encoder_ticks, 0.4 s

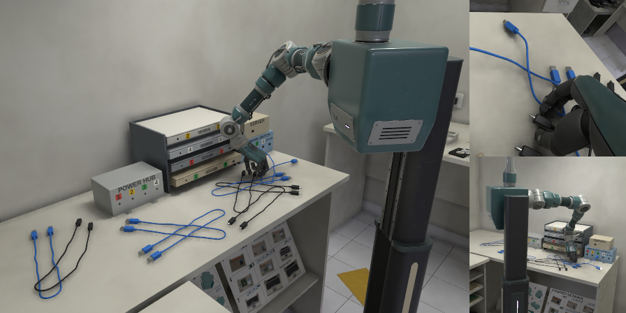R joints 55 85 -104 84 -87 76 18, 210 -548 16, 1 -17 -99, -96 28 -6, 23, tips 15 28 124, 24 66 125, 6 66 125, -10 40 66, -21 39 59. Torso joints 827. Base. Camera 424 786 639, -9 -92 -38, -99 10 -1
2675,3012,868,3006,1061,2911,2256,23,15,28,124,24,66,125,6,66,125,-10,40,66,-21,39,59,827,0,0,2048

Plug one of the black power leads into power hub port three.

2674,3010,868,3002,1064,2910,2255,20,15,31,124,24,63,125,6,63,126,-10,41,65,-21,39,59,827,0,0,2048
